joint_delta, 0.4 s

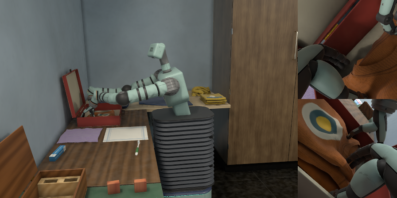R joints 79 17 1 34 97 -110 -45, 671 -91 41, 0 16 -99, 0 99 16, 58, tips 12 5 105, 17 76 105, 3 76 105. L joints 89 30 -68 67 75 -83 84, 680 46 37, -9 -1 -100, -100 0 9, 61, tips 13 -3 104, 17 -76 106, 3 -76 105. Torso joints 146. Base. Camera 329 1952 625, -5 -97 -23, -100 6 -3

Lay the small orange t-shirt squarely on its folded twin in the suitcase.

R501504496504498490510505t501495500i500500500m500501500 L500498499497484510500499t500500500i500499500m500500500 B500500500
